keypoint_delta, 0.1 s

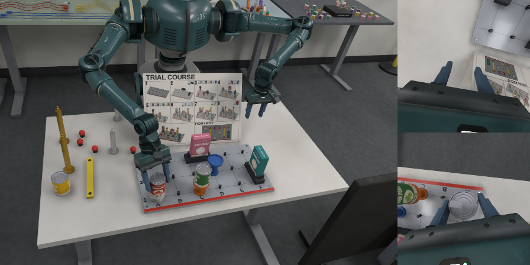R -33 836 696, 24 91 -33, -80 0 -60, 64. L 337 794 1075, 0 100 1, -95 0 -30, 52. Base. Camera 934, 8 65 76, 99 -12 0

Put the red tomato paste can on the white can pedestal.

R499478500500500501500500501 B500500500
